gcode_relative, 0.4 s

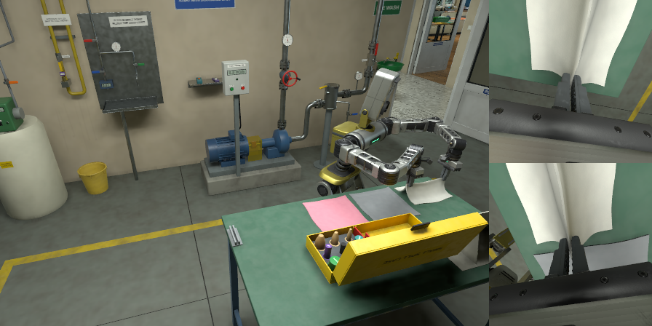R 342 15 82, 5 9 -99, 90 -43 0, 7. L 440 213 81, -5 -10 -99, -90 43 0, 5. Base. Camera 845 -1603 1037, -66 57 -49, 66 75 -2

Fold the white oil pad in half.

T1 G91 G1 X-17.0 Y8.1 Z35.1 A0.0 B0.0 C0.0 S7.7
T2 G91 G1 X-16.7 Y8.0 Z35.0 A0.0 B0.0 C0.0 S2.0
